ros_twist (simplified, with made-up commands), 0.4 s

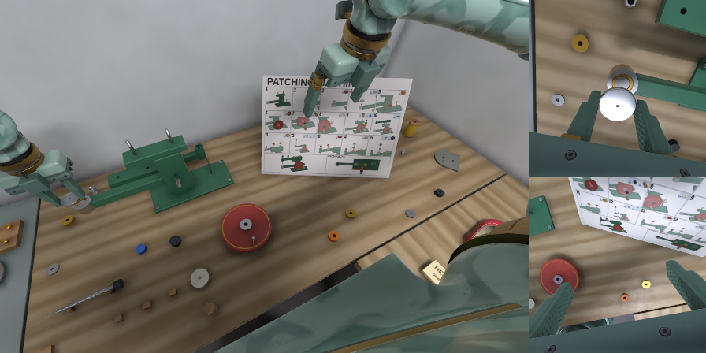R 431 -341 322, 20 0 -98, -1 -100 0, 110. L 599 262 135, -1 -1 -100, 1 -100 1, 40. Base. Head -26 52. Camera 122 -33 603, 55 -27 -79, -44 -90 0

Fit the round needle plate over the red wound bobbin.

right_twist: {linear: {x: 0.000, y: 0.000, z: 0.000}, angular: {x: 0.00, y: 0.00, z: 0.00}}
right_gripper: {position: 0.110}
left_twist: {linear: {x: 0.022, y: -0.010, z: -0.035}, angular: {x: 0.00, y: 0.00, z: 0.00}}
left_gripper: {position: 0.030}
cmd_vel: {linear: {x: 0.000, y: 0.000}, angular: {z: 0.000}}
head: {pan: 0.00, tilt: 0.00}
